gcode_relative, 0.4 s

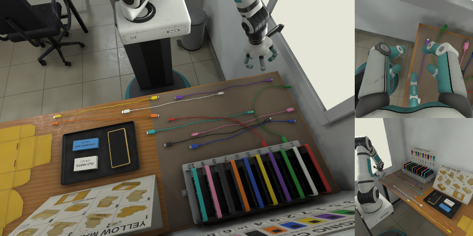R 361 498 930, 2 44 -90, 76 -59 -27, 67, tips 0 -41 147, 40 -13 147, 25 34 147, -25 33 147, -40 -13 147. Base. Camera 843 25 1599, -38 6 -92, 20 98 -2

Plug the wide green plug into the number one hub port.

G91 G1 X-0.3 Y-0.6 Z-0.1 A-7.0 B2.2 C13.9 S66.8
